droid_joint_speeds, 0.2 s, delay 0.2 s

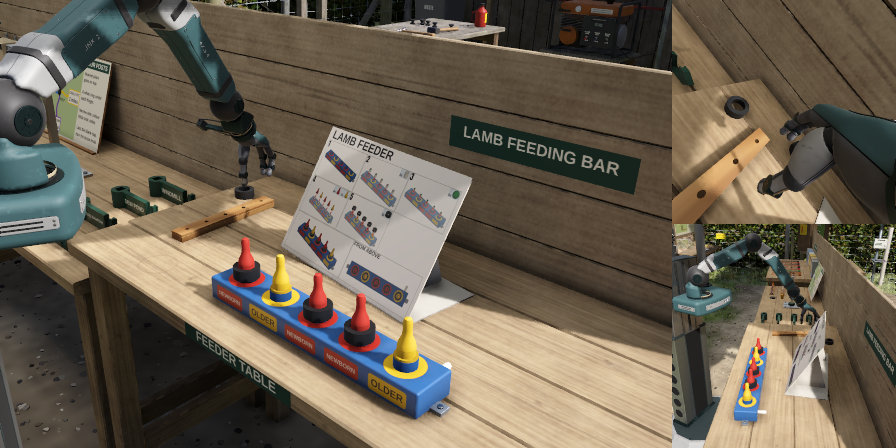R joints -38 53 92 -1 0, 559 403 110, 0 -1 -100, 79 61 0, 73, tips 15 2 125, 24 91 126, 6 91 125. Torso joints 768. Base. Camera 161 -1153 698, 34 85 -41, 93 -36 1

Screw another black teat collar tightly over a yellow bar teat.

[-0.21, 0.48, -0.80, 0.32, 0.00, 0.23, 0.000, 0.000, 0.000, 0.000, 0.000, 0.000, 0.000, 0.000, 0.000, 0.000, 0.000, 0.000, 0.00]
